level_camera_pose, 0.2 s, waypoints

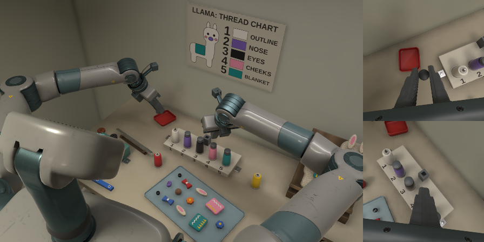R 112 782 824, -10 87 49, 98 0 20, 0. L -100 789 991, 34 88 32, 67 1 -74, 22. Base. Camera 921, -1 65 76, 100 1 0
R528695456490587549598500520000 L475697498534588532567501426022 B500500500

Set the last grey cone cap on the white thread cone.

L487697485542587525552500414012
